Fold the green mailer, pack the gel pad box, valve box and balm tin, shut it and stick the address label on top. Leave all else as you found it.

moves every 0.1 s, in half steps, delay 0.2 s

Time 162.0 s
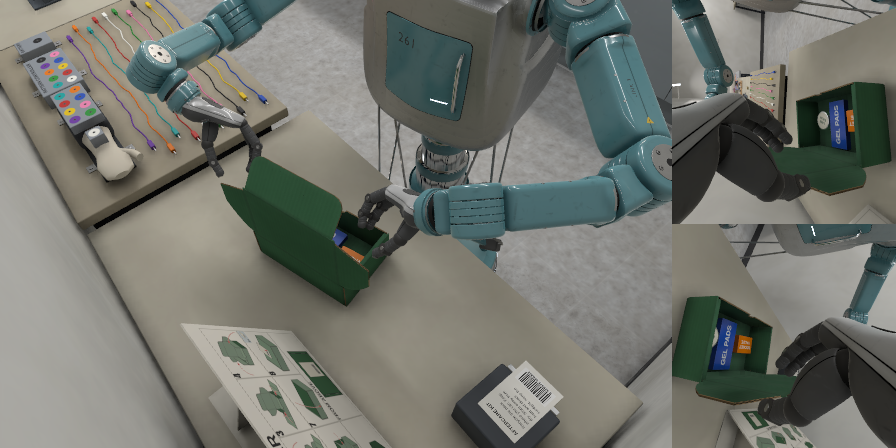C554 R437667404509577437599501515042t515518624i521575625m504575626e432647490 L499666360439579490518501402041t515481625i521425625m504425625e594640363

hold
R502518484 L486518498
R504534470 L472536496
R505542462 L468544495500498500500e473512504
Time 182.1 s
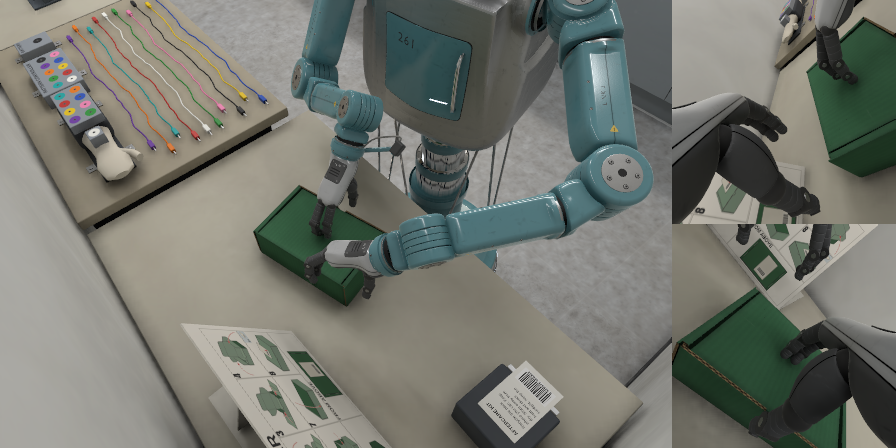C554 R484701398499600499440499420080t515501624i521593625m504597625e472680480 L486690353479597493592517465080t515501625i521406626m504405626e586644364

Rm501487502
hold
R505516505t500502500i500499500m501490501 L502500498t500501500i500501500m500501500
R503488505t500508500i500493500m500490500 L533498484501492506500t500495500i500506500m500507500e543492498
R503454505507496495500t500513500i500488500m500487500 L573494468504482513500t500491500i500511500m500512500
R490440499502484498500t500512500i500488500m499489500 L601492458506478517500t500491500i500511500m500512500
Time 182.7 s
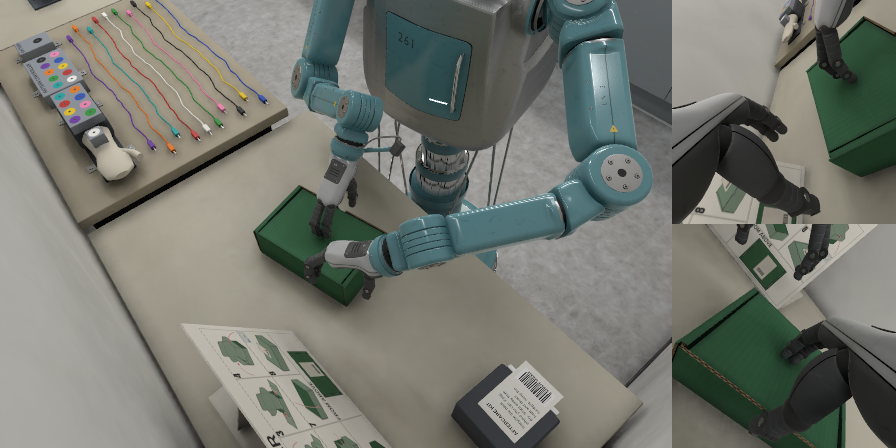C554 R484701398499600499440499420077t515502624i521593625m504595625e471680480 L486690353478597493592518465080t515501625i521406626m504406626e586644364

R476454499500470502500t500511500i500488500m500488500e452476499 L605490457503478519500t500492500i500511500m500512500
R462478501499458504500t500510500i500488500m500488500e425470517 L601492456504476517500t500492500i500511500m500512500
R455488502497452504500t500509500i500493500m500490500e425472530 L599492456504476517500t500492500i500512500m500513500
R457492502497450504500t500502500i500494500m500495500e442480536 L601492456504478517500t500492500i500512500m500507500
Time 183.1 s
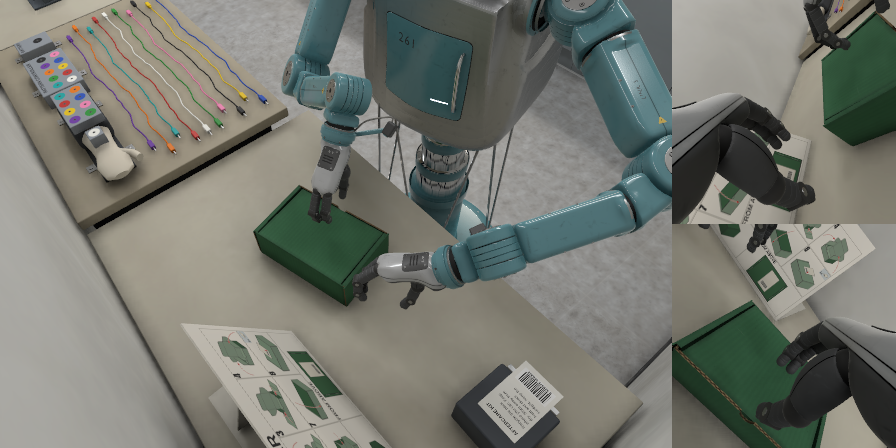C554 R481691398499600501453500412046t515516624i521577626m504578625e467677478 L507688344468594491593530481055t515490625i521420626m504421626e607642366

R458494500495448503500t500502500m500497500e458488536 L601492456504478517500t500491500i500506500m500506500
R456496500495448505500t500500499i500498500m500499500 L601492456505476519500t500489500i500504500
R455496502497450506500t500507499i500495499m500497499 L599494458505476519500t501497499i500504499m500503499
R464496501497460504500t500502500i500499500m500499500 L582496465504482515500t500498499i500501499
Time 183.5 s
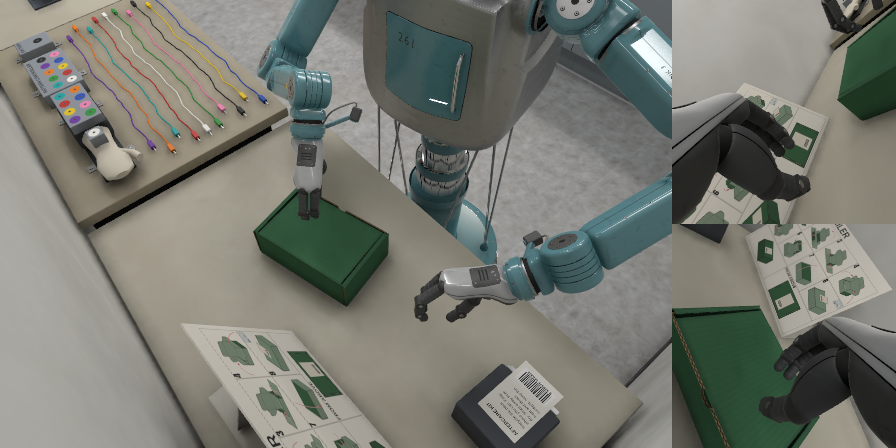C554 R472690398496600498489497401033t515522624i521570626m504570625e454672485 L528686335458590487591542498033t515480625i521432626m504432626e627637373

R476498501498470502500t500503500i500497500m500498500 L558498476503488508500t500497499i500501499
R480498499500476502500t500499500i500502500m500501500 L543498482501490506500t500490498i500504499m500502499
R482498499500480502500t500499500m500501500 L539498481501490506500t501485497i500508498m500504499
R482498501500480502500 L541498484503490508500t501484496i500509498m500505499
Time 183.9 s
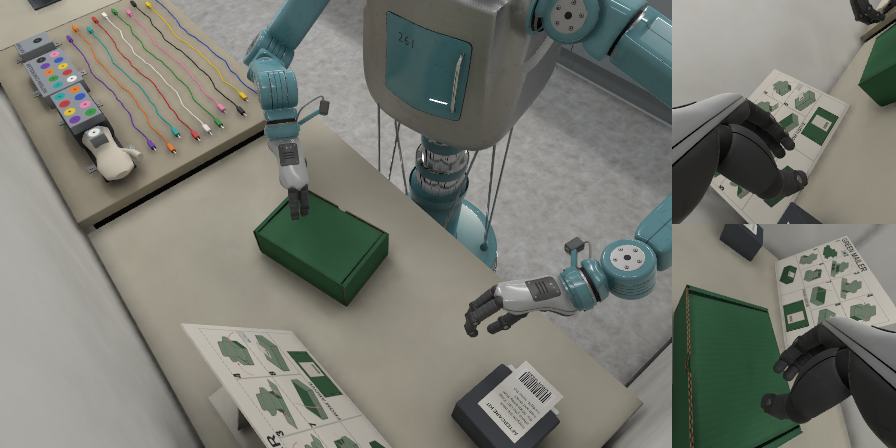C554 R465689398494600495517496401027t515525624i521567625m504568625e447668489 L543685328451586484586550510025t515475624i521435625m504434625e637632380

R480498501498478502500 L545498484503488510500t500504501i500496501m500499501
R478498501498474502500 L551502485501486510500t499510503i500492503m500496502
R478498501497474504500 L553500483499486510500i500492502m500496501e527534540
R476498501499472504500 L555500486500484512500e525544548
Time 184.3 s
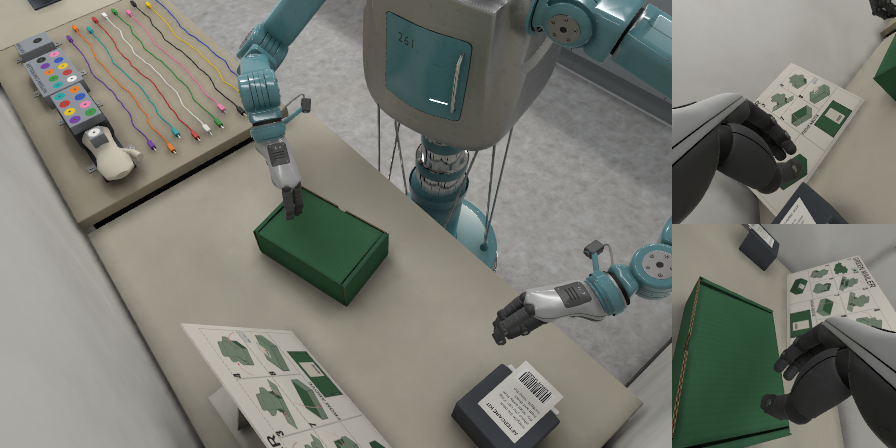C554 R461689398494600493532495406030t515524624i521569625m504569625e443665490 L552684325447583480581556518012t516465622i521439624m504437625e642632384

R467496501497464504500 L570504494497474520500e529578581
R460494500497454504500 L587508502494464525500e524608615
R455494502497450506500 L595514512492458529500e505624636
R460494500497452506500 L585516514492460529500e482612627
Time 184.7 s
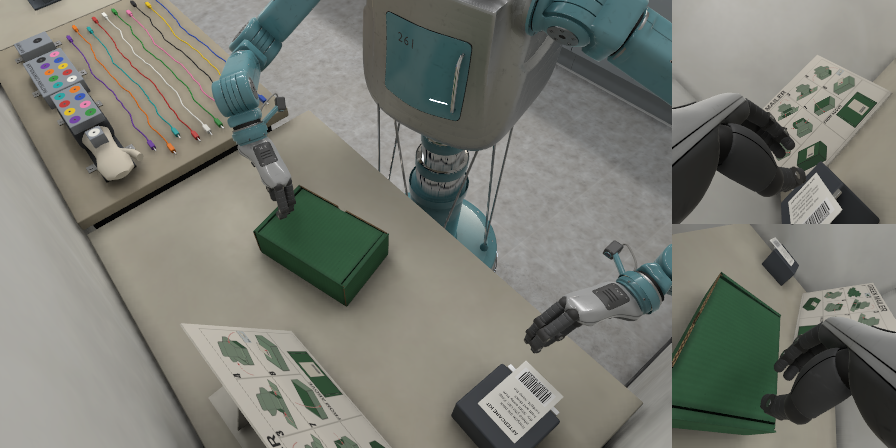C554 R456688398493599490551495414030t515524624i521569625m504569625e440661491 L563684322443577473573563527024t515473624i521434625m504434625e647643395

R476496499498470502500 L549514509495474518500e479568578
R492500499 Le490524527
L500500500
hold
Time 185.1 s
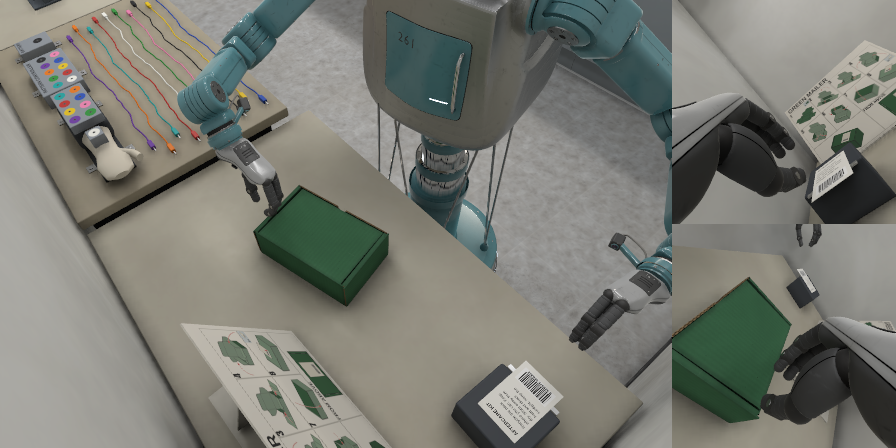C554 R448687398495599486575494434030t515524624i521569625m504569625e438656487 L580686324440565453551576540024t515473625i521434625m504434625e646664419

hold
L498500500
R500502502 L498500500
L498498500
hold
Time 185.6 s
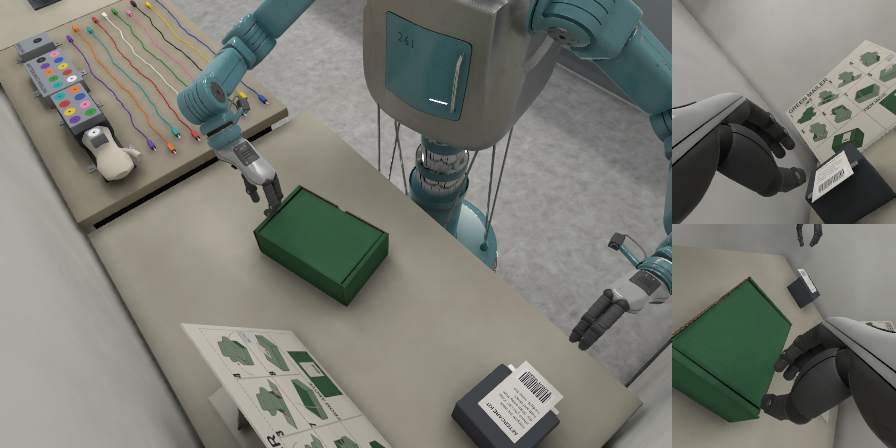C554 R448687398495599486575495434030t515524624i521569625m504569625e438656487 L579686324440565453551576540024t515473625i521434625m504434625e646664420

hold
L500504498497500504500
L499528496490500513500
L493556493480500523500e397602515
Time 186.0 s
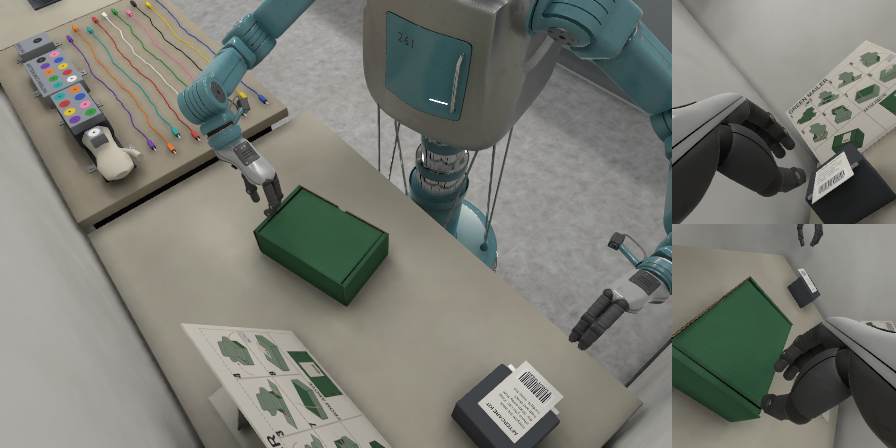C554 R448687398495599486575495434030t515524624i521569625m504569625e438656487 L579686324440565453551576539024t515473625i521434625m504434625e646664419

L485572492477500531500e368606505
L481574491477500531500
L480562487480500525500
L476548484485500518500e421522456
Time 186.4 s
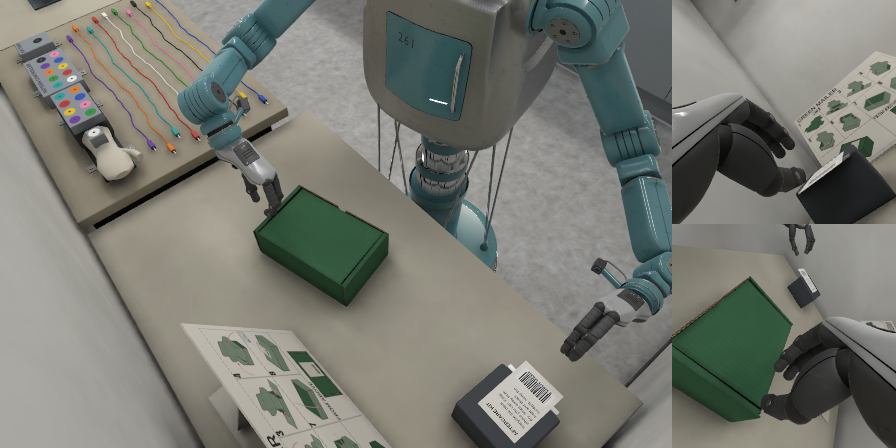C554 R448687398495599486575495434030t515524624i521569625m504569625e438656487 L577697322429546446536589528024t515473625i521434625m504434625e628681421

L472528482493500509500e445510462
L469512477
L469504477
L473502478
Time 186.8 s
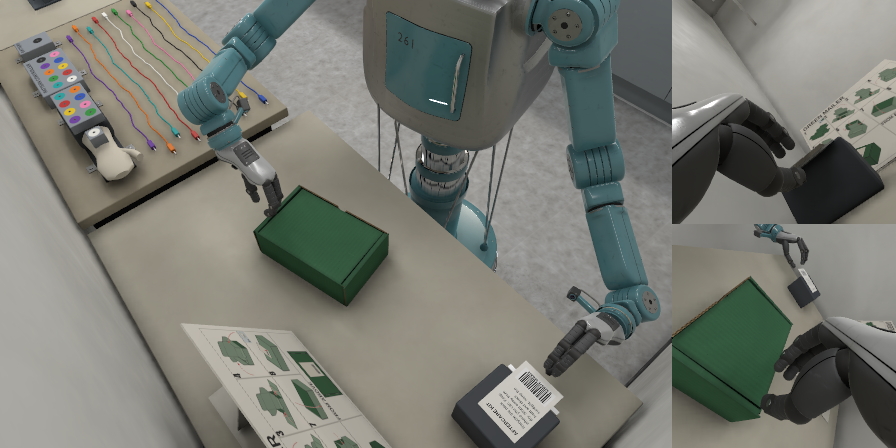C554 R448687398495599486575495434030t515524624i521569625m504569625e438656487 L571705318425532442525595519024t515473625i521434625m504434625e611687413

L484500486
hold
hold
hold
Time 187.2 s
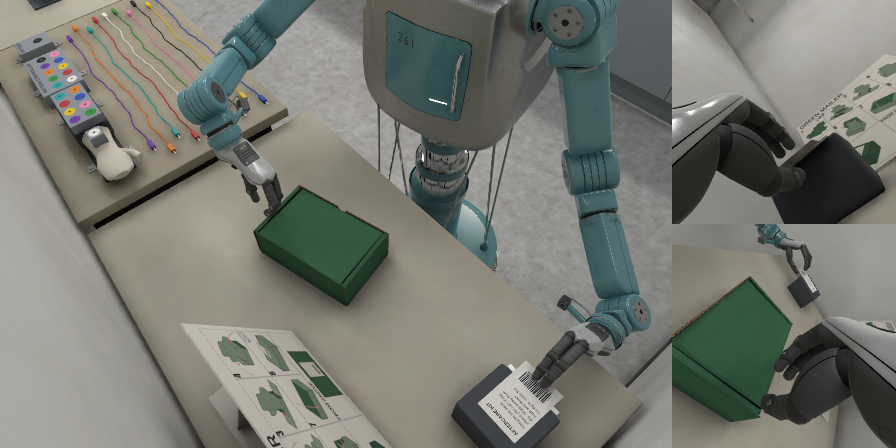C554 R448687398495599486575495434030t515524624i521569625m504569625e438656487 L567705314425532442526595520024t515473625i521434625m504434625e607686409

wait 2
L502500500
L502502500
hold
L500500500
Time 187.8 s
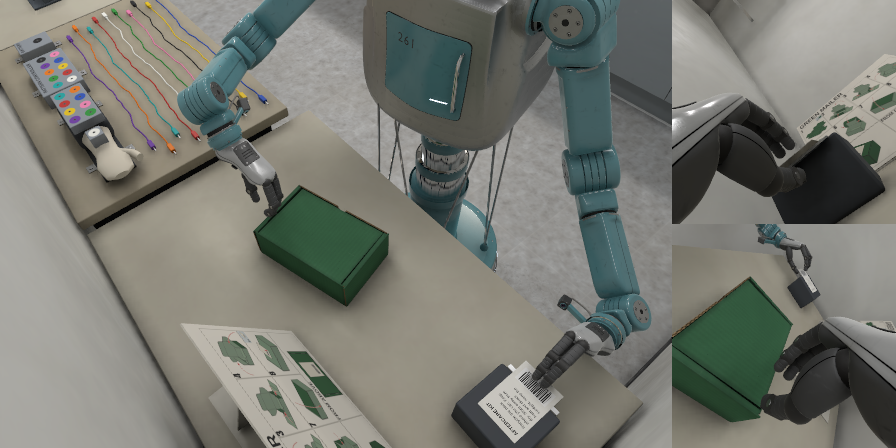C554 R448687398495599486575495434030t515524624i521569625m504569625e438656487 L567705314425533442526595520024t515473625i521434625m504434625e607686409

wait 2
Lt500494500i500505500m500505500
hold
Lt500494500i500505500m500505500
Lt500495500i500505500m500505500
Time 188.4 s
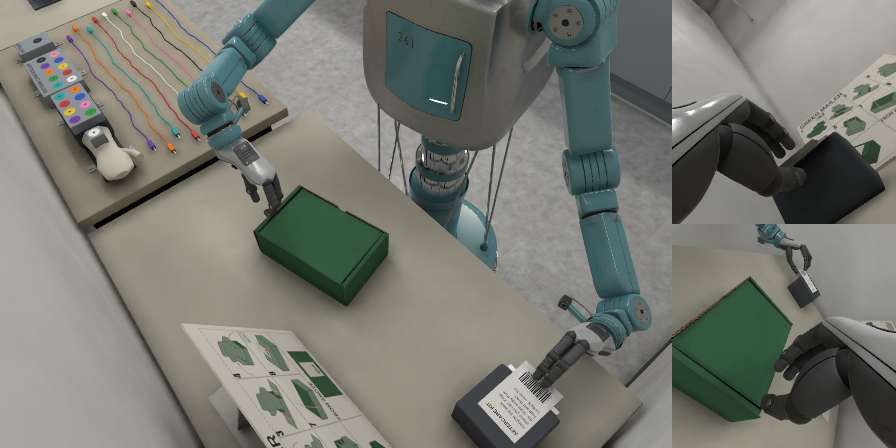C554 R448687398495599486575495434030t515524624i521569625m504569625e438656487 L567705314425533442526595520022t515472625i521435625m504435625e607686409

Lt500495500i500505500m500505500
Lt500495500i500505500m500505500
Lt500495500i500506500m500505500
Lt500495500i500506500m500505500
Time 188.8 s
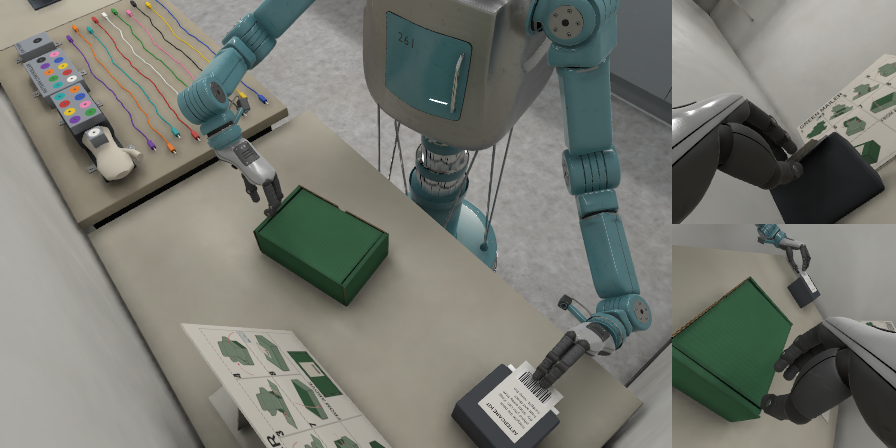C554 R448687398495599486575495434030t515524624i521569625m504569625e438656487 L567705314425533442526595520009t515465625i521440626m504441625e607686409

Lt500499499i500502499m500501499
Lt501496498i500503498m500501499
Lt501491496i500506497m500502498
Lt501489496i499509497m500504498
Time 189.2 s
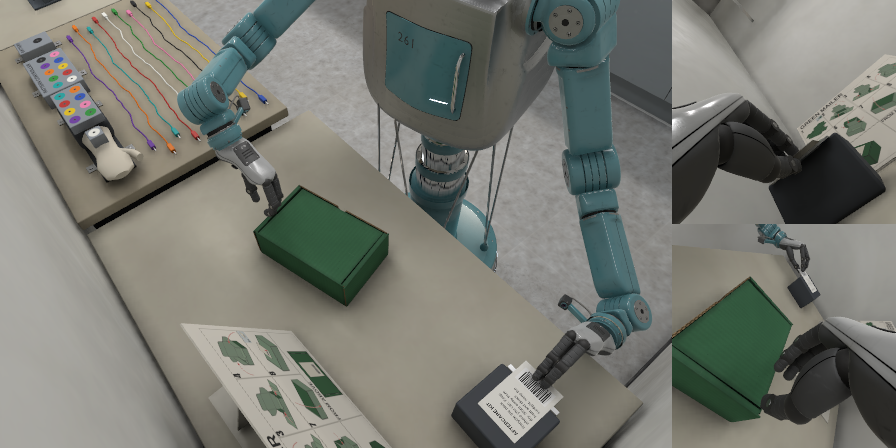C554 R448687399495599486575495434030t515524624i521569625m504569625e438656487 L567705315425532442526595520000t515460625i521446626m504445626e607686409

hold
Lm500504498e490504501
Le482506501
L506498503i500508496
L515494510
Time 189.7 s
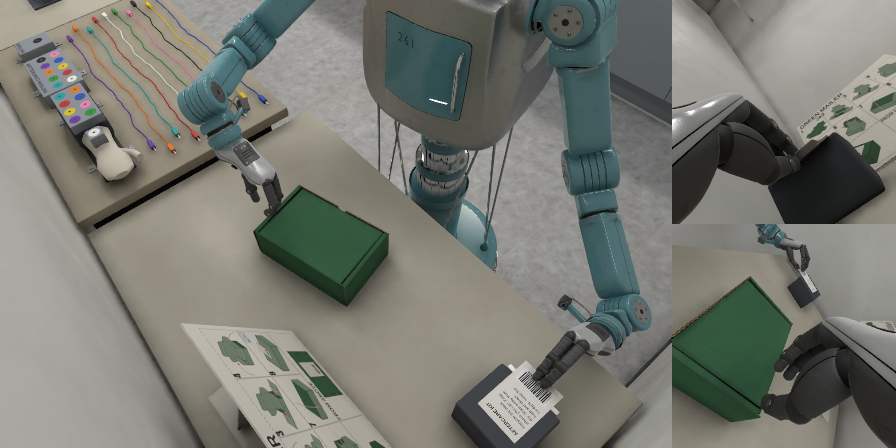C554 R448687399495599486575495434030t515524624i521569625m504569625e438656487 L567705314425532442526595520000t515458623i520446626m504445625e606686409

R500500500 L524488518
R500500502500500502500 L533480525502500500500
L533472525
L531468523500500498500
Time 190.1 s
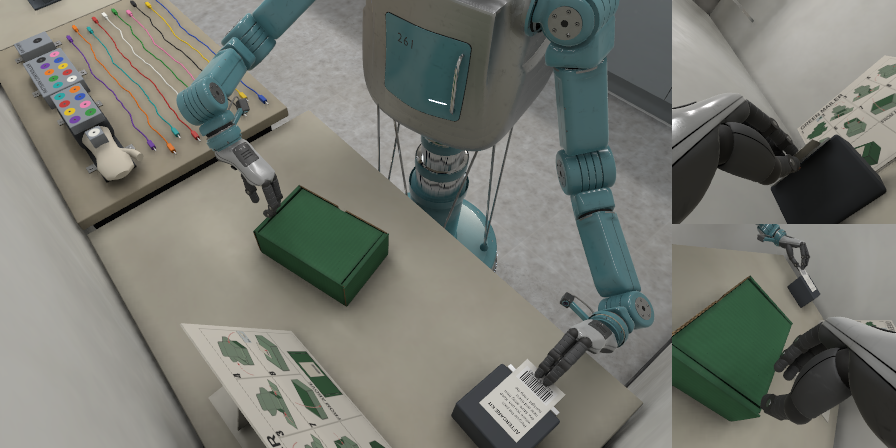C554 R447687398495599486575495434030t515524624i521569625m504569625e438656487 L569704316425533442526595520000t515458623i521447624m504446624e606687411

L526460518503500496500
L516446512505500495500
L503438508505500495500
L486436510505502495500
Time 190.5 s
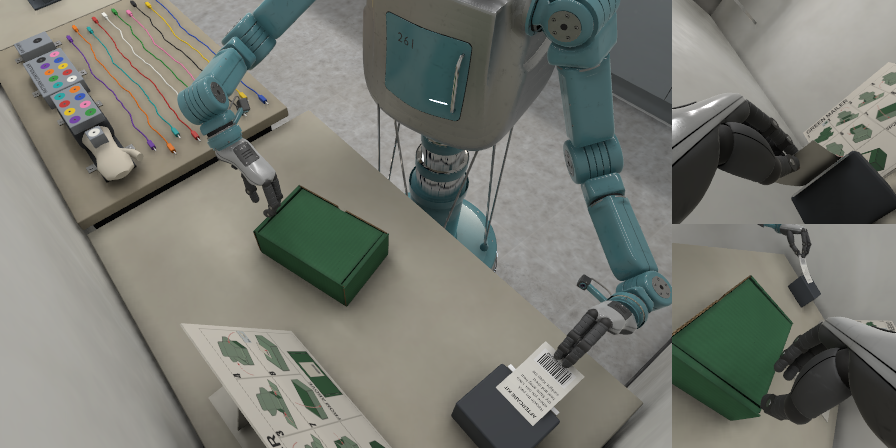C554 R447687398494599486575495434030t515524624i521569625m504569625e438656487 L576697321426535443527594521000t515458623i521447624m504446624e612688419

L461450521503502494500
L436470539503502496500
L417486555500502498500
L408490562500504500500
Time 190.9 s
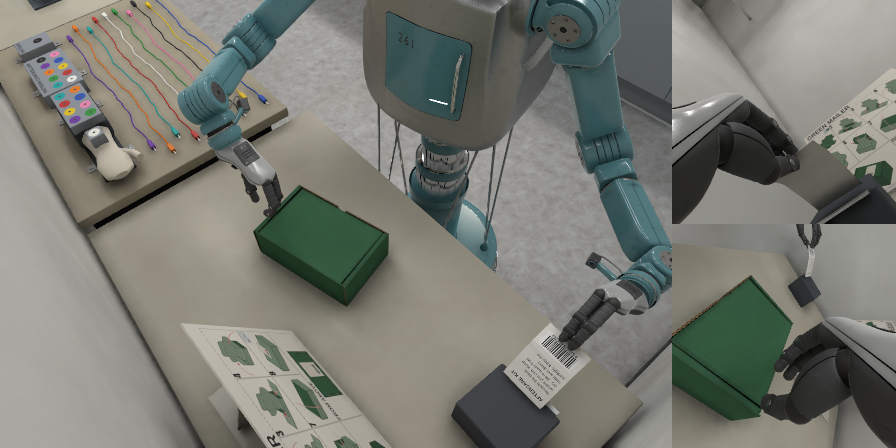C554 R447687399494599486575495434030t515524624i521569625m504569625e438656487 L573685324427540445532592524000t515458623i521447624m504446624e618687424

L406492563e488506543
L406494563500504500500e497502536
L408494564500506500500e504498527
L406494563e495502523
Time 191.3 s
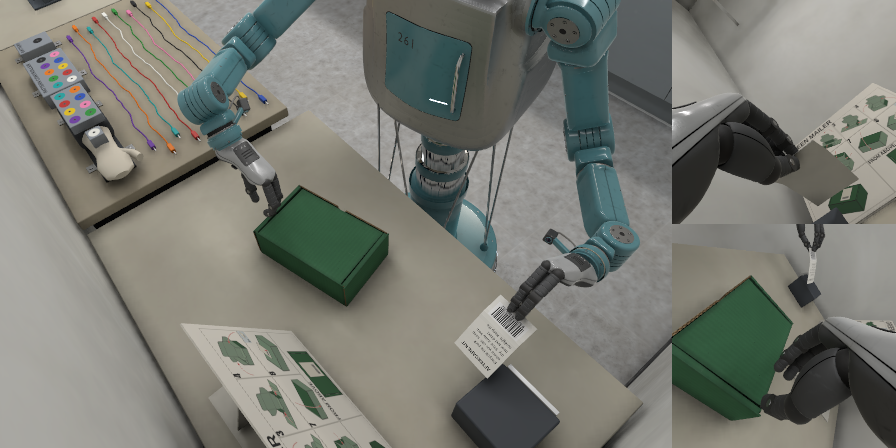C554 R447687399494599486575495434030t515524624i521569625m504569625e438656487 L554682336427541446533591525000t515458623i521447624m504446624e615689434

L406494563500504500500e480506525
L406494563500504500500e473508522
L408494564500506500500e475506517
L408494564e478506509
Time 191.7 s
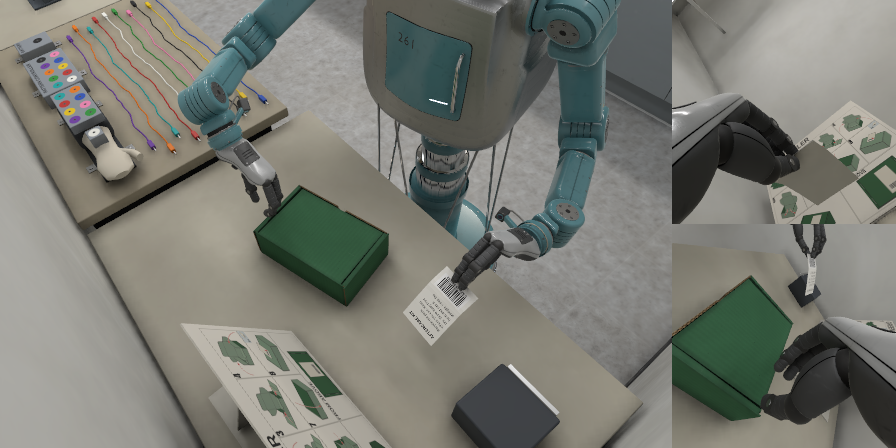C554 R448687399494599486575495434030t515524624i521569625m504569625e438656487 L536681348425542448534591524000t515458623i521447624m504446624e613689440

L408496566e477506509
L407498567500498500500e475506506
L409498570500490500500e481506493
L411500572500484500500i500506498e483506479
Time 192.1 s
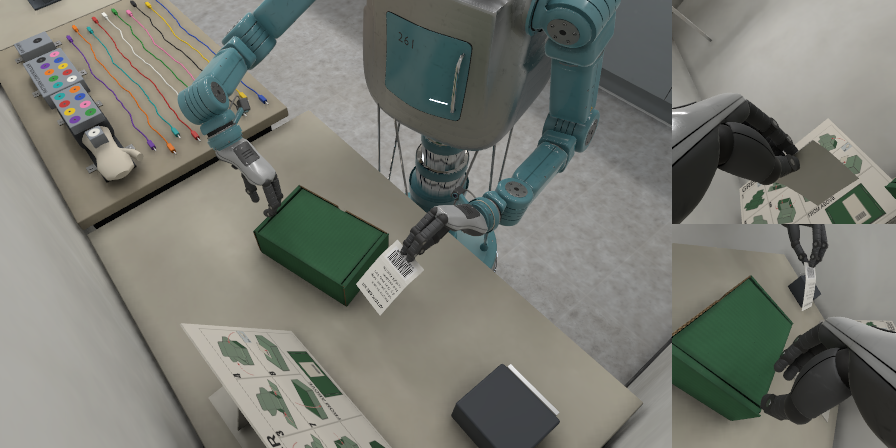C554 R447687399494599486575496434030t515524624i521569625m504569625e438656487 L514680363424542450535591523000t515458623i521447624m504446624e608691443

L412508576500480498500e466508487
L414510579502476498500e441510500
R500500500 L416510577502474500500e429508502
L423508572500476500500e422506497
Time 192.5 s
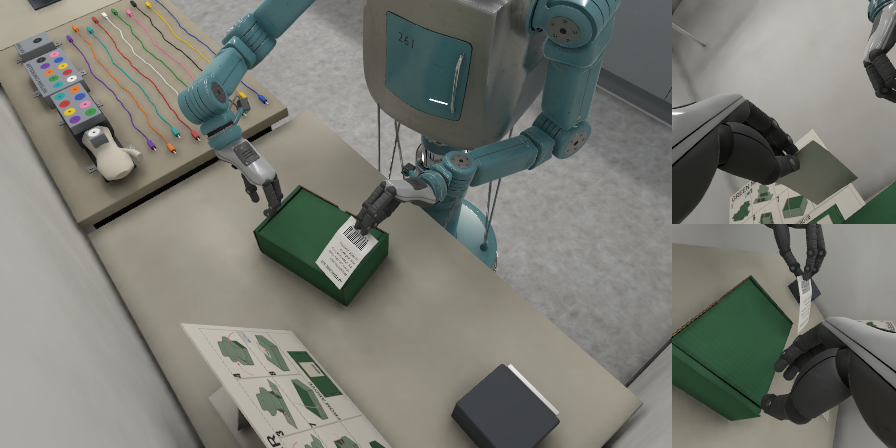C554 R448687398494599486575496434030t515524624i521569625m504569625e438656487 L495680378430542442532591527000t515458623i521447624m504446624e602692441

L432512563500478500500e424502491
L442518552500482498500e429498486
L460516537500488498500e449496489
L484510516e477498495
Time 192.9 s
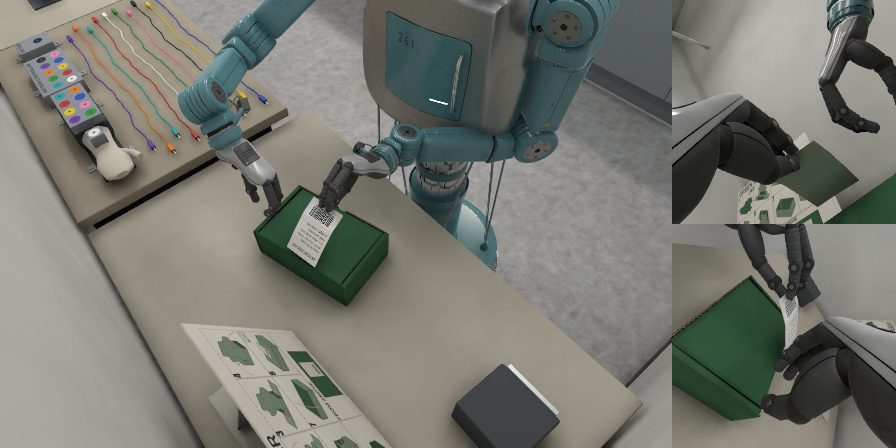C554 R448687398494599486575496434030t515524624i521569625m504569625e438656487 L478683393442542430527591532000t515458623i521447625m504446624e586693440

L497504504
L500502498502500500500
L500500498
R500500500
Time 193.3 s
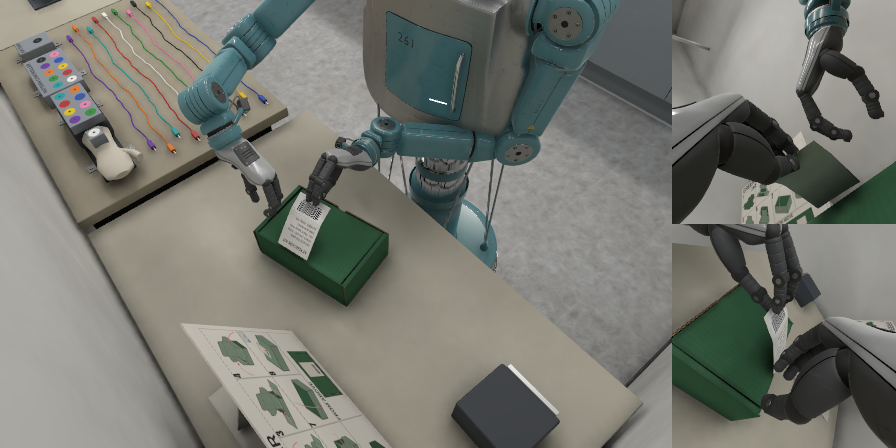C554 R448687398494599486575495434030t515524624i521569625m504569625e438656487 L473685397446542427525591534000t515458623i521447625m504446624e579693439

R511498492
R531496478500502500500 L500500500500502500500e502500486
R550496465 Le503502482
R561498452500502500500 L500500500500502500500
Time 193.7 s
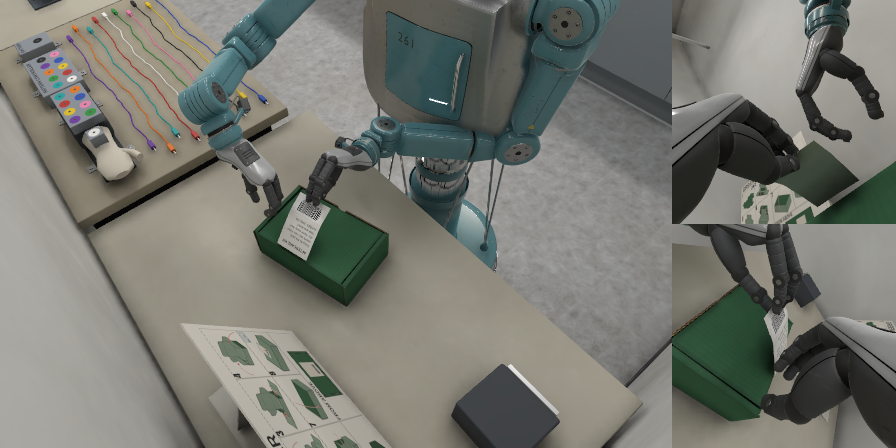C554 R448687398494599486575495434030t515524624i521569625m504569625e439656486 L473685397446543427525590534000t515458623i521447625m504446624e579693439

R561504452
R550510461 L500502500e500498488
R532522476 L500510502e500500486
R514534490 L502518502
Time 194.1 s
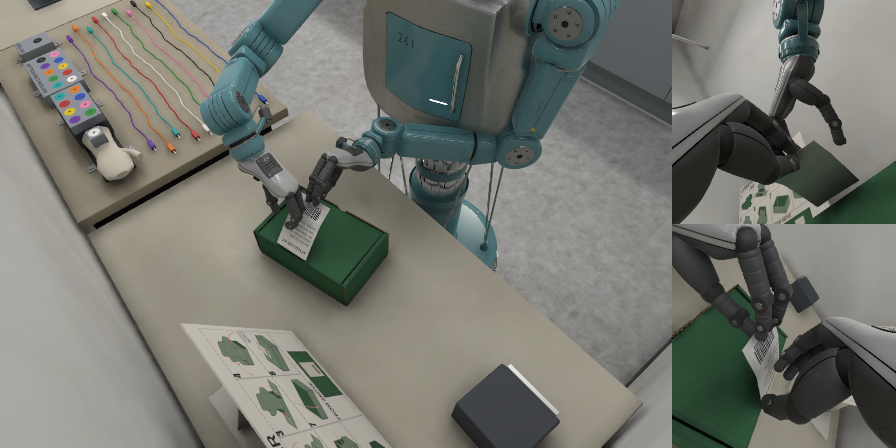C554 R460687389494599487574496433030t515524624i521569625m504569625e443657478 L473685397445543428526590534000t515458623i521447625m504446624e579693437

R502542498 L505524507498500500500
R502542500 L508528511498500502500
R504540503 L508530511495500503500
R502536502 L507528509493500505500
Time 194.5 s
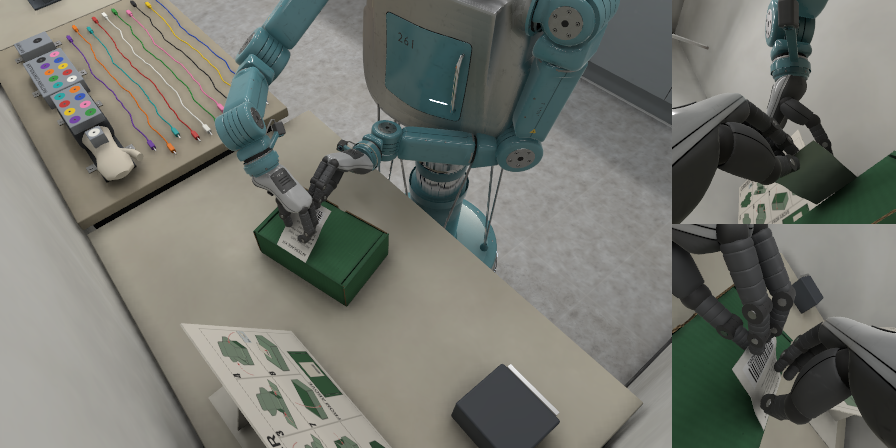C554 R464693386494599486574496433030t515524624i521569625m504569625e447659476 L474688398445542428525591534000t515458623i521447625m504446624e580693435

R500528502 L507526509493500505500
R500518502 L507524507493500505500
R500516502 L505520505493500505500t500489496m501504499
R498518500t501504500i500498500m500499500 L503518505493500505500
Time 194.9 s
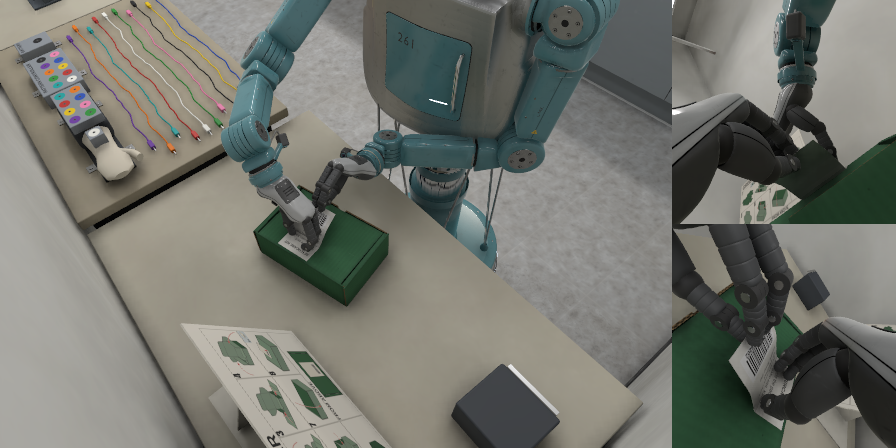C554 R465700386494599486574495433030t515524624i521569625m504569625e448662477 L475694400444537426522593530000t515459624i521447625m504446624e581693434

Rt501508499i500495499m500497499 L502514502495500505500
L500510500
L500506500500500500500
Rt500505499i500499500
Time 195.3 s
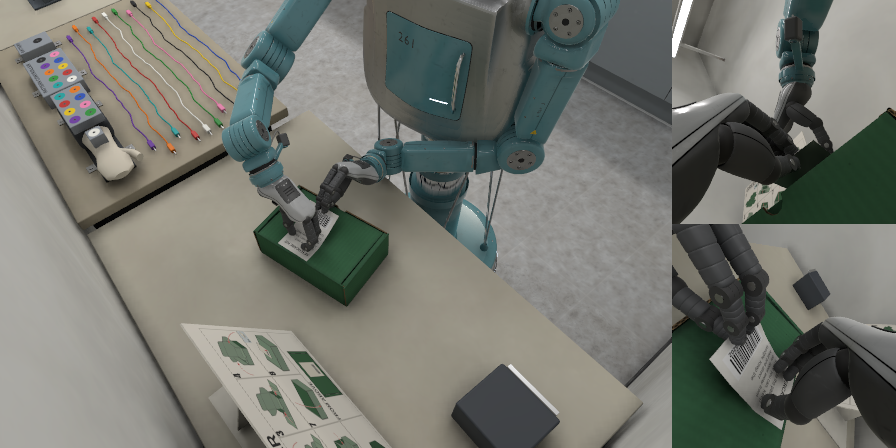C554 R465700386493599486574496433029t515525624i521568625m504569625e448662477 L477697402443532425519595525000t515458623i521447625m505446625e580693433

Rt500504500i500501501m500501501
Rt500502501i500502501
Rt501500501m500502501
Ri500504500 Lt500495498i499503499m500502499
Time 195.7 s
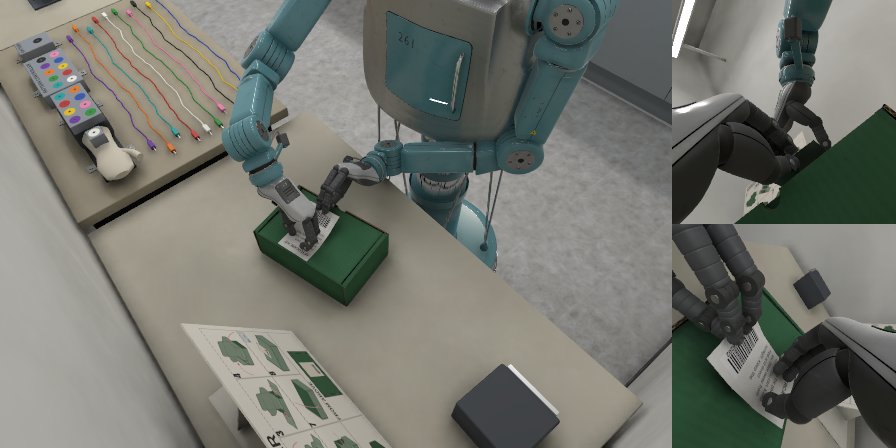C554 R465700386493599486574496433024t515527623i521564624m504566624e448662477 L477698402442531424518595525000t515458623i521447625m505446625e580693433

Rt501499500i500503500 L500500500t501500500i500501500m500501500
Lt500501500i500499500m500499500
Rt500497501i500502501m500501500 L502500502t500501500i500498500m500498500
Lt500502500i500497500m500497500
